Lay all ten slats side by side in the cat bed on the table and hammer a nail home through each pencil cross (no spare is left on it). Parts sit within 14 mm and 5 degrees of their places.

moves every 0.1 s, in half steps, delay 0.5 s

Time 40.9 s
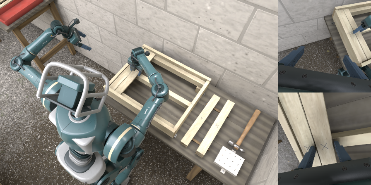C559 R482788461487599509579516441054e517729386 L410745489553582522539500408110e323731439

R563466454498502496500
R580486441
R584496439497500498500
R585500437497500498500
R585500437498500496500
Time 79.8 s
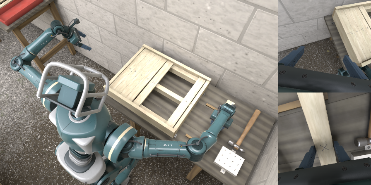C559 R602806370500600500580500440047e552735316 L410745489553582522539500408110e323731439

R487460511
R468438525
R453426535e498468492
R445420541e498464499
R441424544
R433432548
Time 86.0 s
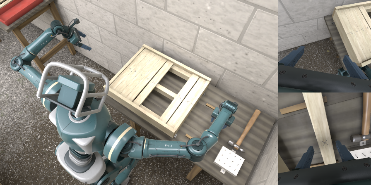C559 R602798370500600500580500440062e552732315 L410745489553582522539500408110e323731439

R498530499
R500524500
R500512500
hold
R500500500
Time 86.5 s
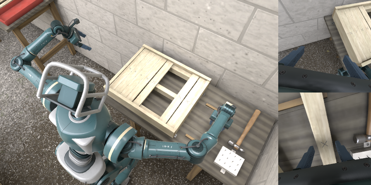C559 R601805368500600501580501440059e552735314 L410745489553582522539500408110e323731439

R500500500500500500460
R500500500500500500460
R500500500500500500460
R500500500500500500460
R500500500500500500490
R500500500500500500490
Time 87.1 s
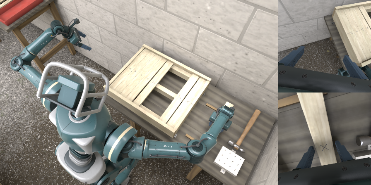C559 R601809368500600501580501439059e552736314 L410745489553582522539500408110e323731440

R499496502500500500490
R494480506
R486458512
R470436522
R455420531
R446414539
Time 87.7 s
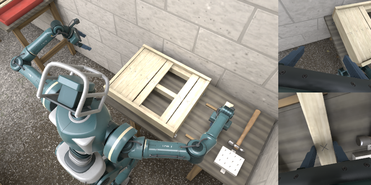C559 R601809368500600501580501439046e552736314 L410745489553582522539500408110e323731439

R442418542
R436428548e501472514
R430440553e499470521
R426454560498500496500
R422466563497500493500
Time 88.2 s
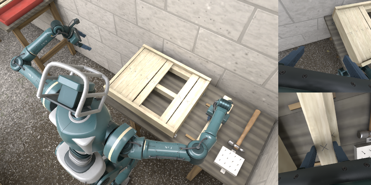C559 R592792375500600501580500439046e552730312 L410745489553582522539500408110e323731440

R420478566497498493500
R419488568497498493500
R419498568498500492500
R417502567498500492500
R419504568497500493500
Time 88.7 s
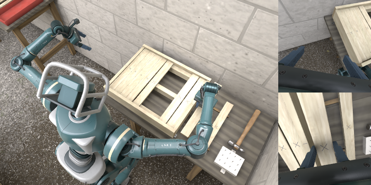C559 R574777390503600499579497439046e551724318 L410745489553582522539500408110e323731440

R419504568497500493500e482484580
R427504563499500495500
R436502552499500495500
R462502531
R488500512501500498500
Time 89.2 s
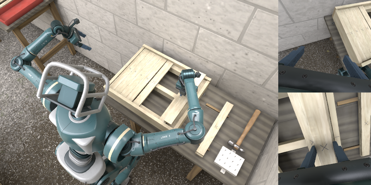C559 R552776408510599496579490440046e550721335 L410745489553582522539500408110e323731440

R500500500
hold
R500500500
R503508499
R503516499
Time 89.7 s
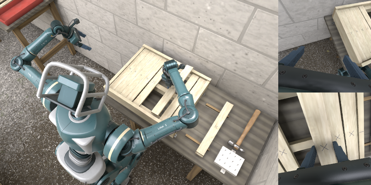C559 R539777419514599495579486440046e546719348 L410745489553582522539500408110e323731440

R501522498
R500522500
R498518496
R497514493
R499516495499498502500
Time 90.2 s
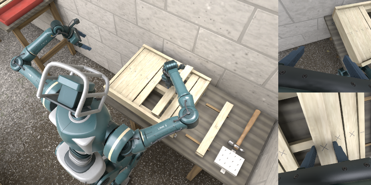C559 R540779419514599495579486440046e546720348 L410745489553582522539500408110e323731440

R502520497495500504500
R504522498495500504500
R503522499496500502500
R507516497
R509512496499500502510
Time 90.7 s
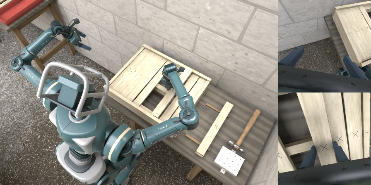C559 R539784418513599495579486440046e547722347 L410745489553582522539500408110e323731440

R508506495500500500508
hold
hold
R502502497499500502506
R502478497
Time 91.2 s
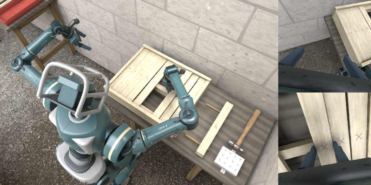C559 R541788417511599492579486441048e547724348 L410745489553582522539500408110e323731439

R509454494501500503507
R531450477503500502500
R558466455504500505500
R574486440504500505500
R579494436502500504500e515502429
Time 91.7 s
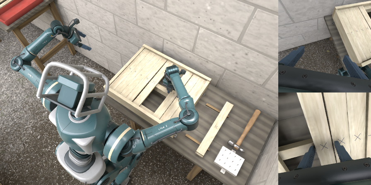C559 R541787417511599492579486441060e547724347 L410745489553582522539500408110e323731439

R582498435502500504500e511504432
R582500435502500504500e508506437
R582502435502500504500e505508442
R582500435502500504500
R581500437502500504500
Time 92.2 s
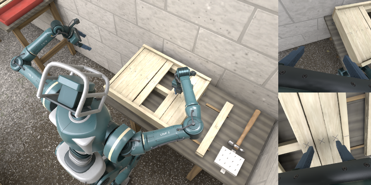C559 R556779405507600495580491440063e551722333 L410745489553582522539500408110e323731439

R582500435502500504500
R582500435503500502500
R581502437503500502500
R580512438502500504500
R572528443
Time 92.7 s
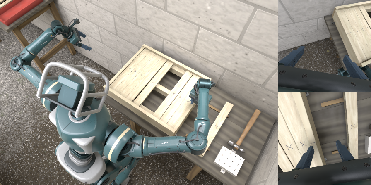C559 R577779388503600497580496440063e552724318 L410745489553582522539500408110e323731439

R549558462502502501500
R525584482
R508590495500500500500
R502576501e501518510
R499544502
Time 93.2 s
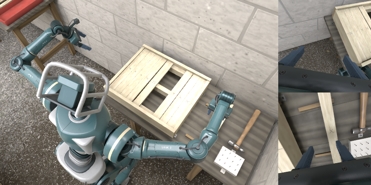C559 R598782371500600500580500440063e551727312 L410745489553582522539500408110e323731439

R500514500
hold
hold
hold
hold
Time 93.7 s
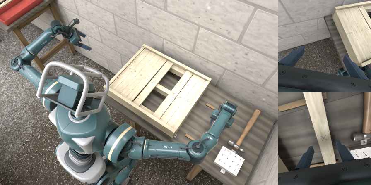C559 R601801369499600500580501440063e552733313 L410745489553582522539500408110e323730439

hold
R499498502
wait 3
R506518506500500500497
R510534511
R506542509
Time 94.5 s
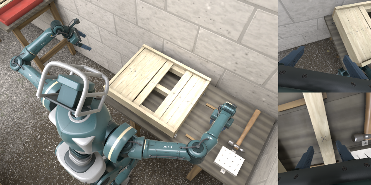C559 R601801368500600501580501440063e552733313 L410745489553582522539500408110e323730439

R502538504
R500530500
R500524500
hold
R500504500
hold
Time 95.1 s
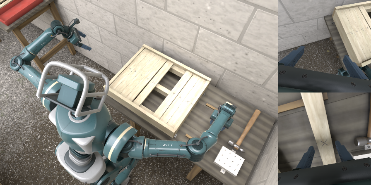C559 R602807370500600500580501440060e552736317 L410745489553582522539500408110e323730439

R500500500500500500460
R500500500500500500460
R500500500500500500460
R500500500500500500460
R500500500500500500490
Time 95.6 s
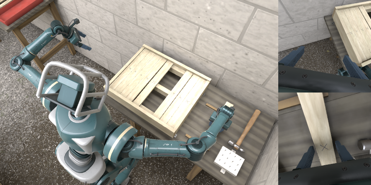C559 R602811370500600500580501440060e552737317 L410745489553582522539500408110e323730439

R500500500500500500490
R496488502500500500490
R490468508
R478444517
R463424527
R453412535
R448410539
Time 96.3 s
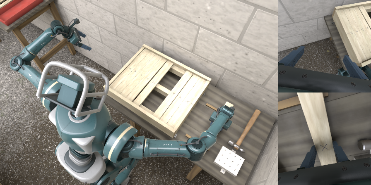C559 R602811370500600500580501440046e552737317 L410745489553582522539500408110e323730439

R442418542
R433428548e499468513
R427442554498500499500
R421454560499500497500
R420468562499500495500
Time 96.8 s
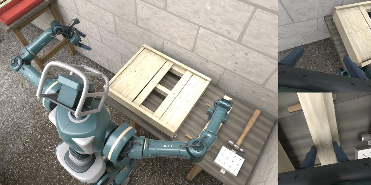C559 R594794376500600501580500440046e552730314 L410745489553582522539500408110e323730439

R417478564497500493500
R416486566497498493500
R416494566499498495500e493484557
R414500565499500495500e489480564
R416502566499500495500e486486573
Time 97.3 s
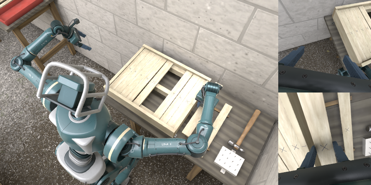C559 R575778391502600500580499440046e552724320 L410745489553582522539500408110e323731440

R416504566499500495500e482492576
R415504567499500495500e476492581
R418504562497500493500
R425502558499500495500
R445502541
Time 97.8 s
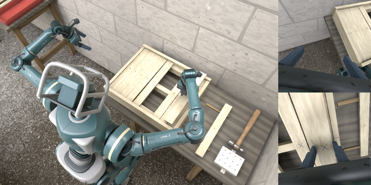C559 R553776408508600497580492440046e549719336 L410745489553582522539500408110e323731440

R474500519
R495500504500500500500
hold
hold
R503508499502500501500
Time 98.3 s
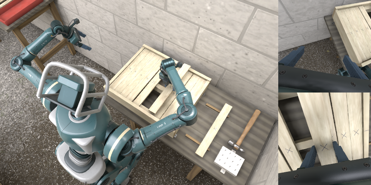C559 R532777424513599495579486440046e543718355 L410745489553582522539500408110e323731439

R503516499502500504500
R503520499502498504500
R501520498
R499518495
R497514493
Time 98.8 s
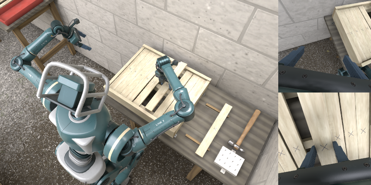C559 R530777426514599495579486440046e543718356 L410745489553582522539500408110e323731439

R499516495499502502500
R502520497496500502500
R504524498495500504500
R503522499495500504500
R505516499
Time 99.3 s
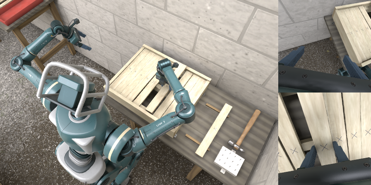C559 R531782425512599497580489440046e544721354 L410745489553582522539500408110e323731439

R507510497500500500510
R504504498500500500508
hold
R500504500
R500500500500500500506
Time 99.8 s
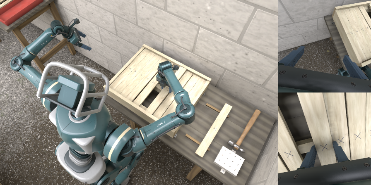C559 R531788424509599494580489440046e544724355 L410745489553582522539500408110e323731439

R501476498
R509450494502500501506
R534450474502500504500
R561470453502500504500
R581488439502500504500
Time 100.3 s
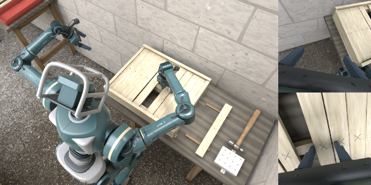C559 R532788424509599493580489441054e544724355 L410745489553582522539500408110e323731439

R585494437502500504500
R585498437e518502429
R585500437502500501500e513502433
R585500437503500502500e510506434
R586502435502500504500e507508439
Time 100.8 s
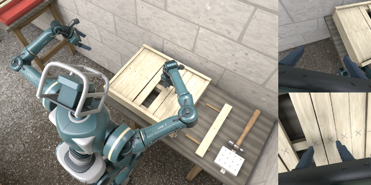C559 R541779417507600495580491440063e548721343 L410745489553582522539500408110e323731439

R583500436
R584500434501500503500
R586500435
R586500435502500501500
R585500437502500501500
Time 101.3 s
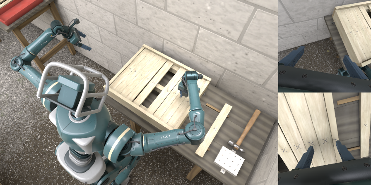C559 R564779400504600498580495440063e551723325 L410745489553582522539500408110e323731439

R582504438502502504500
R578520442
R568542450502500501500
R544572470
R517592487
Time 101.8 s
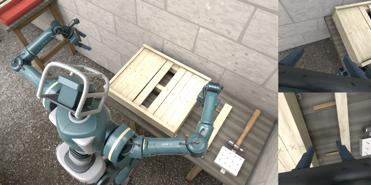C559 R586779382502600499580498440063e552725315 L410745489553582522539500408110e323731440

R504592498
R500578500e504520509
R499546502
hold
hold
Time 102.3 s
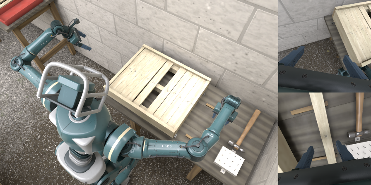C559 R602790370500600501580501440063e552731315 L410745489553582522539500408110e323731440

hold
R496516495500500500497
R492534490
R492542490
R498536496
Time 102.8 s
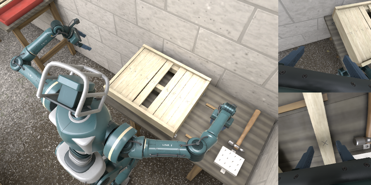C559 R602804370500600500580500440063e552734316 L410745489553582522539500408110e323731439

R500530500
R500524500
hold
R500504500
hold
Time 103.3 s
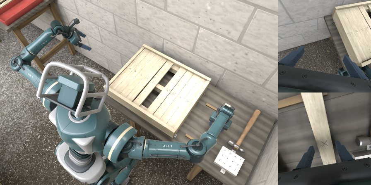C559 R601810368500600500580500440060e552736315 L410745489553582522539500408110e323731439

R500500500500500500460
R500500500500500500460
R500500500500500500460
R500500500500500500460
R500500500500500500490
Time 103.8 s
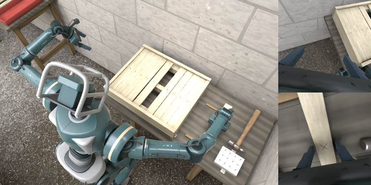C559 R601814368500600500580500440060e552738316 L410745489553582522539500408110e323731439

R500500500500500500490
R496488502500500500490
R491466506
R479440515
R463422527
R453410535
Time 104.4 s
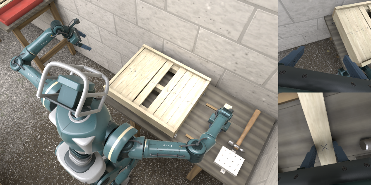C559 R601814368500600500580500440046e552738315 L410745489553582522539500408110e323731439

R450408535
R446414539
R439424547e498468511
R429436555
R423448561
